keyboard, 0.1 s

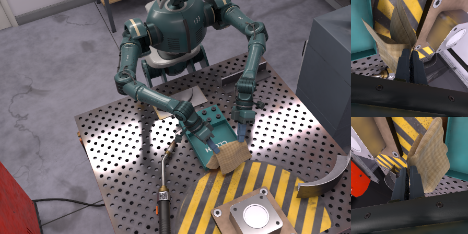R 54 1305 851, 54 77 -34, -34 57 75, 5. L 155 1304 896, -14 76 -64, 33 -57 -75, 4. Base. Camera 2322, -6 79 61, 100 8 0

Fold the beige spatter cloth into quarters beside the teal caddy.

R> z2 L> z2
